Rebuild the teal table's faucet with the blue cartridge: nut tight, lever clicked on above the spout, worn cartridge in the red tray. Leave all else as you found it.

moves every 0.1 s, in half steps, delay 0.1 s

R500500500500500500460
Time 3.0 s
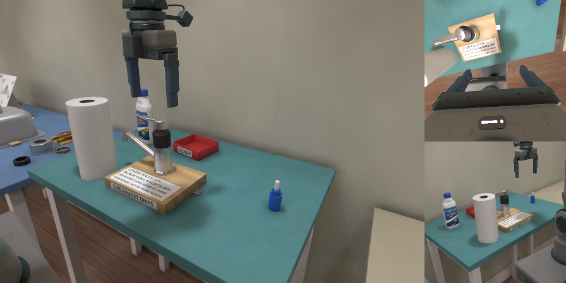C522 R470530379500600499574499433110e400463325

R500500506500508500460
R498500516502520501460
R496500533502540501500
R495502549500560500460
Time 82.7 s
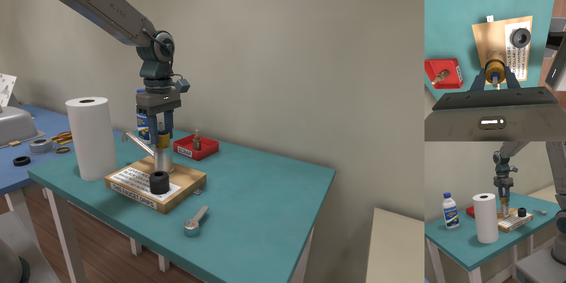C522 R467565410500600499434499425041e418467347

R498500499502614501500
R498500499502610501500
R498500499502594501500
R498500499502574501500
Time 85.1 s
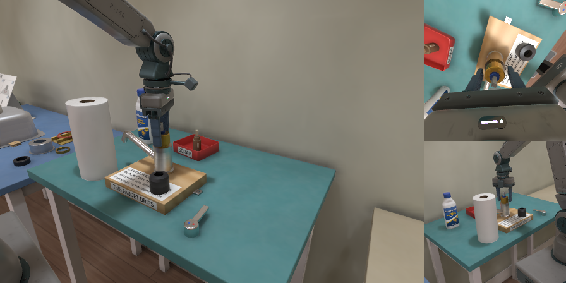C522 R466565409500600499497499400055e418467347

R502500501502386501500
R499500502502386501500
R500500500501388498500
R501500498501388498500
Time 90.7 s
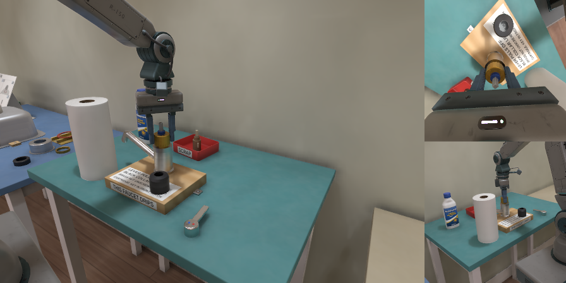C522 R466565410500600499404500472041e417467348

R498500499502536501500
hold
hold
hold
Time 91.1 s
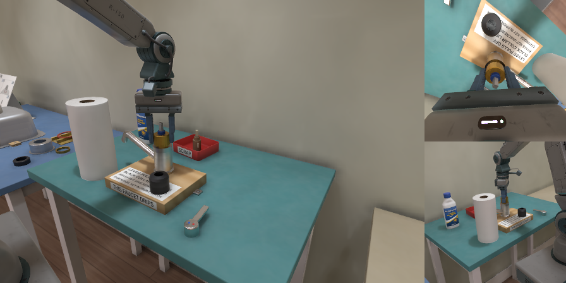C522 R466565410500600499400500494041e416467349

R498500499502516501500
R498500499502536501500
R498500499502552501500
R498500499502562501500
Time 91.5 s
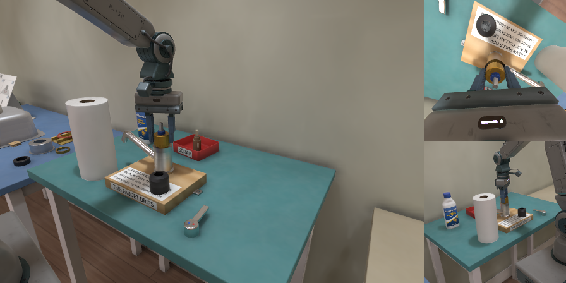C522 R466565410500600499401500512041e416467349

R498500499500558500500
R498500499500546500500
R498500499500528500500
hold
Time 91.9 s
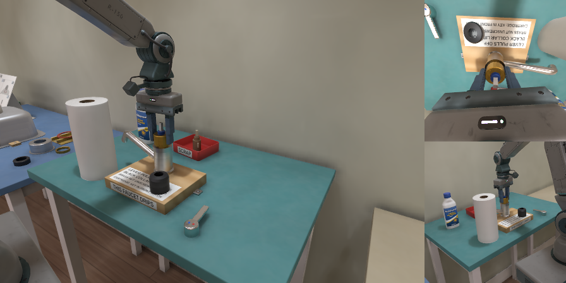C522 R466565410500600500411500545042e415467349

hold
R499500497499506502514
hold
hold
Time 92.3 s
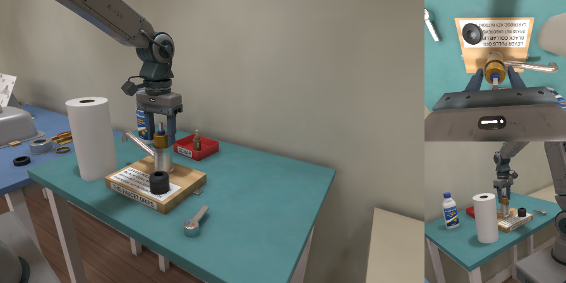C522 R466565409500600500412500548056e415467349

hold
R500500500500496500500
R500498500500472500500
R500498500500444500500
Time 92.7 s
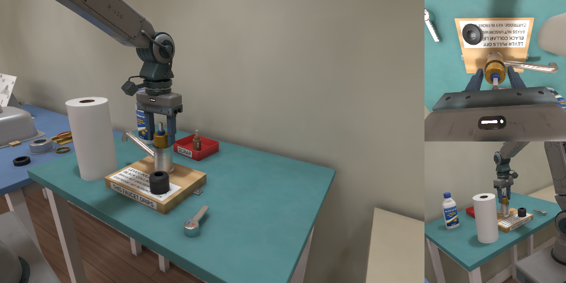C522 R466565409500600500411500545056e415467349

R500500500500416500500
R500500500503394499500
R500500500503386499500
R500500500500386500500e512500492
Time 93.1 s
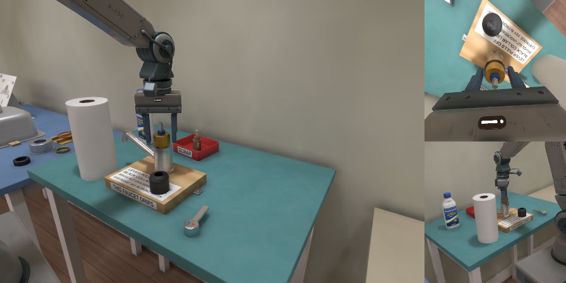C522 R466565409500600500402500480056e416467348

R500500500500386500500
R502500501500390500500
R500500500501406498500
R500500500500426500500
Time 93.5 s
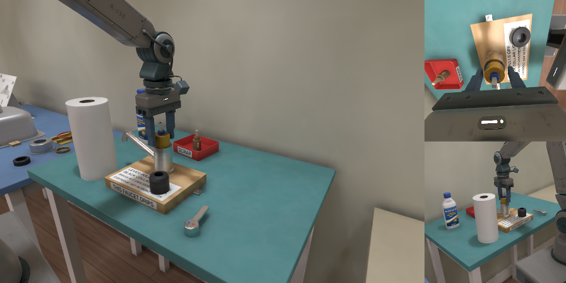C522 R466565410500600500448500415056e418467347

R500500500500458500500
R500500500500486500500
hold
hold
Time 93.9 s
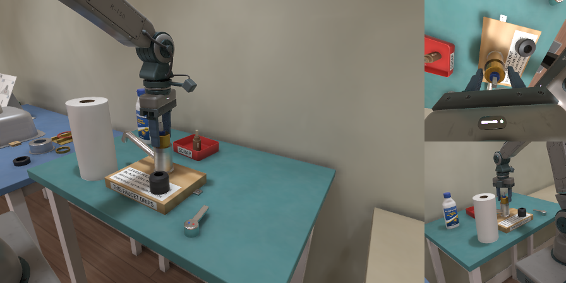C522 R466565410500600500472500404056e418467346

R500500500500500500460
R500500500500500500460
R500500500500500500460
R501500498500502500490
R501500498500504500490
R501500498500516500490
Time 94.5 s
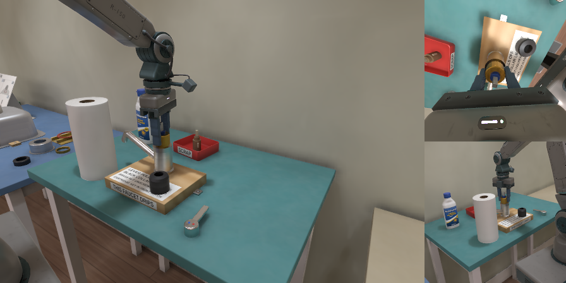C522 R466565410500600500472500404041e418467347

R501500498500532500500
R499500497500552500500
R501500498499564502500
R501500496499560502500
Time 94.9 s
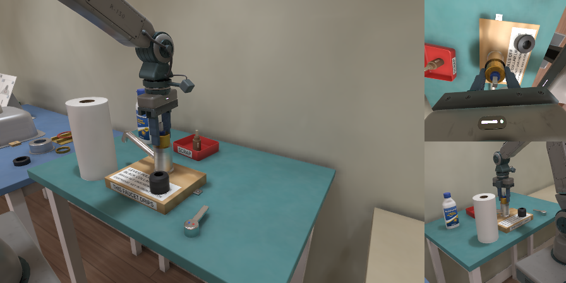C522 R466565410501600500457500410041e418467347

R501500496500548500500
R501500496500532500500
R501500496500516500500
hold
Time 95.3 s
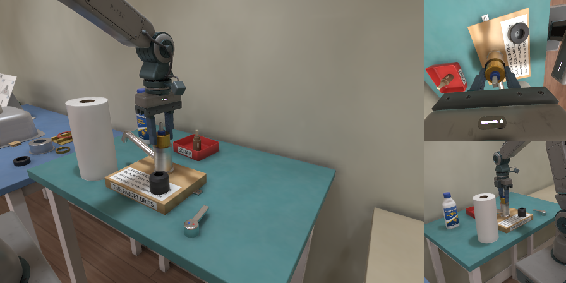C522 R466565410500600500432500427042e418467347

hold
R500500496500504500525
hold
hold
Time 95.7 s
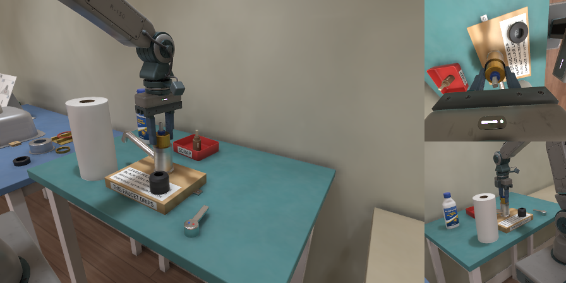C522 R466565410500600500430500428058e418467347

hold
R499492502
R500478500
R500458500
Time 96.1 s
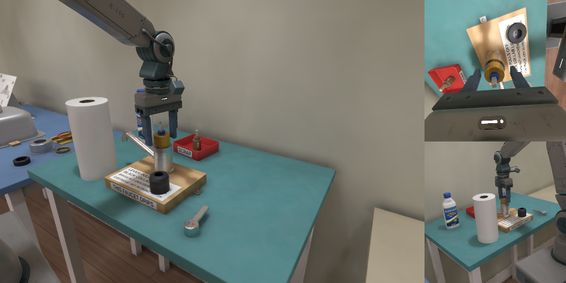C522 R466564409500600500430500429066e417467347

R500434500
R501430485500498500500
R503446456500492500500
R505482427500488500500
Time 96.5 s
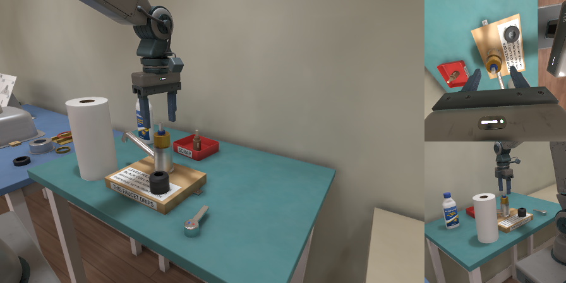C522 R466551407500600500430500428066e414465343

R508526409500486500500
R508566414498484499500
R507596434498482499500
R504596461500484500500
